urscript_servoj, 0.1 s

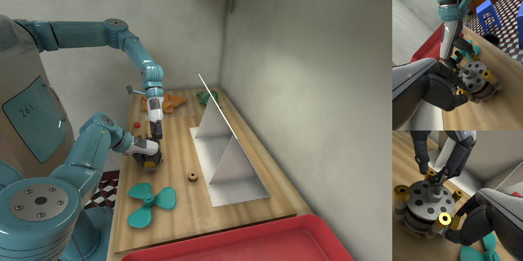R joints 71 33 -98 122 22 -80 103, 420 -65 64, 0 15 -99, 100 -3 0, 18, tips 15 24 124, 15 68 125, 6 45 63. L joints 95 30 -109 98 103 -36 -28, 453 31 111, 1 0 -100, -8 100 0, 7, tips 15 -35 124, 24 -57 125, 5 -57 125. Torso joints 319. Base. Camera 482 -548 547, 16 79 -60, 98 -20 1
servoj([1.2438, 0.5805, -1.7092, 2.1367, 0.3878, -1.4048, 1.7892]) # right
rq_move(208) # right
set_thumb([0.015, 0.024, 0.124]) # right
set_index([0.015, 0.068, 0.125]) # right
set_middle([0.006, 0.045, 0.063]) # right
servoj([1.6564, 0.5282, -1.9009, 1.7027, 1.7942, -0.6261, -0.4853]) # left
rq_move(236) # left
set_thumb([0.015, -0.035, 0.124]) # left
set_index([0.024, -0.057, 0.125]) # left
set_middle([0.005, -0.057, 0.125]) # left
set_torso([0.319])
set_base([0.000, 0.000, 0.0000])

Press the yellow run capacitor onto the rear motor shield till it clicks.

servoj([1.2410, 0.5822, -1.7092, 2.1383, 0.3834, -1.4046, 1.7894]) # right
rq_move(249) # right
set_thumb([0.019, 0.055, 0.113]) # right
set_index([0.020, 0.039, 0.114]) # right
servoj([1.6549, 0.5253, -1.9005, 1.6992, 1.7962, -0.6312, -0.4878]) # left
rq_move(255) # left
set_thumb([0.015, -0.054, 0.116]) # left
set_index([0.021, -0.047, 0.121]) # left
set_middle([0.005, -0.048, 0.121]) # left
